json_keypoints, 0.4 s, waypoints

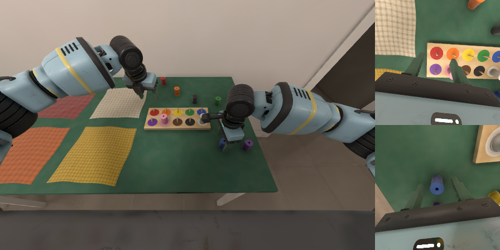R 459 -143 43, 1 0 -100, 99 15 1, 64. L 641 171 119, 25 -3 -97, -15 -99 0, 61. Base. Head 0 52. Camera 198 0 479, 62 0 -79, 0 -100 0
{"right": {"points": [458.2, -142.7, 163.3, 417.3, -149.6, 43.1, 500.5, -136.8, 43.6]}, "left": {"points": [610.1, 174.9, 235.5, 634.7, 130.8, 119.3, 646.6, 210.8, 119.7]}, "base": [0.0, 0.0, 0.000], "head": [0.001, 0.906]}

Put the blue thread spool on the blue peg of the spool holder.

{"right": {"points": [458.8, -142.9, 140.5, 418.1, -149.6, 20.2, 501.3, -136.8, 20.9]}, "left": {"points": [610.0, 174.9, 235.9, 634.7, 130.8, 119.8, 646.7, 210.8, 120.1]}, "base": [0.1, 0.1, 0.000]}
